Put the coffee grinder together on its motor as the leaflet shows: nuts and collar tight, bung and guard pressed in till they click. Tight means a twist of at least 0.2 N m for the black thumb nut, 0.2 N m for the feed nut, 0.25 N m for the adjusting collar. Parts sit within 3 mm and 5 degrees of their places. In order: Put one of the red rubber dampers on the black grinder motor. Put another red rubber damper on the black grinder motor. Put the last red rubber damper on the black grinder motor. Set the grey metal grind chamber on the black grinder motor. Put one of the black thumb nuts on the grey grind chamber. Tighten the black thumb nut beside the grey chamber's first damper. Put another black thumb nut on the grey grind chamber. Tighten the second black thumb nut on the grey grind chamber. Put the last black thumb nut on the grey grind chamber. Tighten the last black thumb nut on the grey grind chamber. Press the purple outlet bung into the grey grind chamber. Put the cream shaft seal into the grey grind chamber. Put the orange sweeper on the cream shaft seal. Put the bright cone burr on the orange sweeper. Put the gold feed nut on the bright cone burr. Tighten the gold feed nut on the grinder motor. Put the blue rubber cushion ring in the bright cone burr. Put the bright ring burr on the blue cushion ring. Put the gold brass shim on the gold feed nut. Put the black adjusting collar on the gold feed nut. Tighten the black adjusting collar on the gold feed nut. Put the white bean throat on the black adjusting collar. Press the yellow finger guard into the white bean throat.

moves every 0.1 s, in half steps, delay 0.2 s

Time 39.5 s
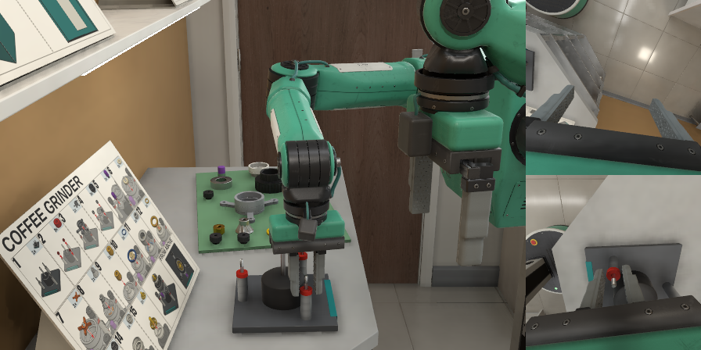C520 R513628469500600501401500488026e514564561 L542566390500600500513500401110e624552379

R499412518500484500500
R494402542500472500500
R484422581500462500500
R479458615500458500500
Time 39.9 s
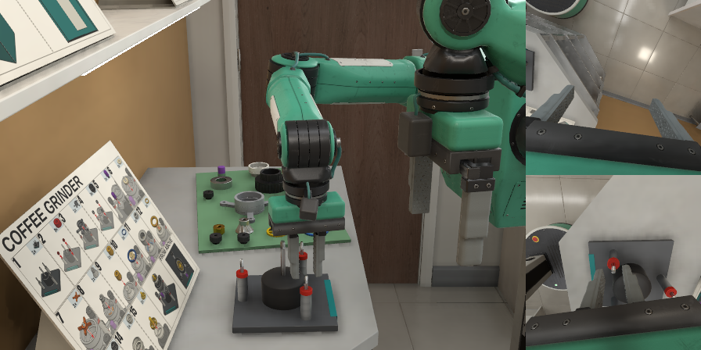C520 R512615471500600501402500480026e513556565 L542566390500600500513500401110e624552379

R474488633500454500500
R474506635502448498540
R476514635502444498540
R476514635502442498540
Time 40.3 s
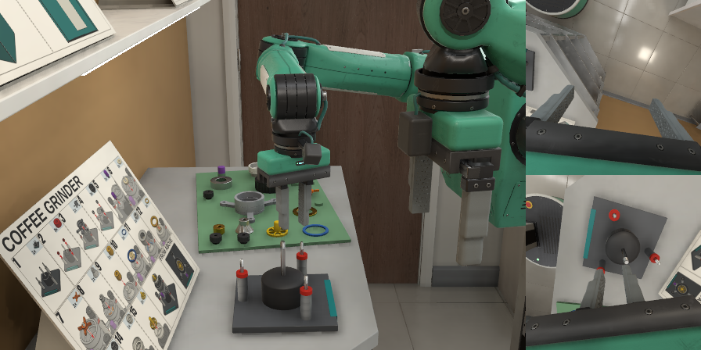C520 R508608494499600501413500451026e507554590 L542566390500600500513500401110e624552379

R475516637502440498537
R474516637502438498500
R473516639502436500500
R475514637502436500500
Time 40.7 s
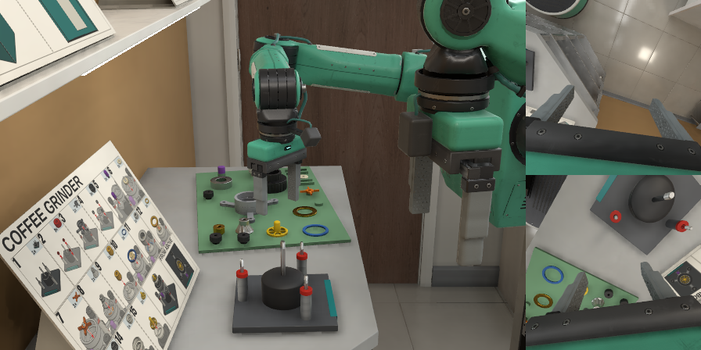C520 R502611521500600501441501420086e507559617 L542566390500600500513500401110e625552379

R476514635502438498500e536516620
R476514635502440498500e545514616
R474514637502440500500e553516615
R474514633502444500500
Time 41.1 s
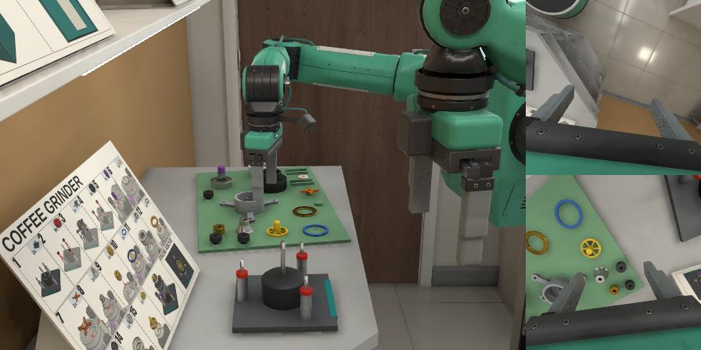C520 R497614549500600501482501402086e515562643 L542566390500600500513500401110e625552379

R476518631502446498500
R478530619502448498500
R484546591502452500500
R489554562502456500500
